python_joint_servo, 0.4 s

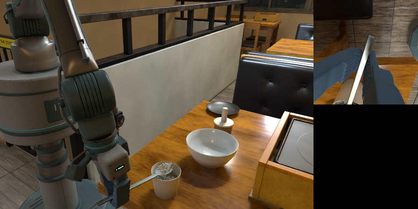R joints 23 58 79 11 44 -103, 642 -226 59, 5 13 -99, -95 32 -1, 8. Torso joints 195. Camera 948 -516 467, -52 75 -41, 82 57 0
arm.servo_j([0.405, 1.005, 1.385, 0.197, 0.761, -1.795])
arm.gripper.move(0.008)
torso.move(0.195)

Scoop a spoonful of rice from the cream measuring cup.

arm.servo_j([0.407, 1.003, 1.388, 0.201, 0.759, -1.801])
arm.gripper.move(0.000)
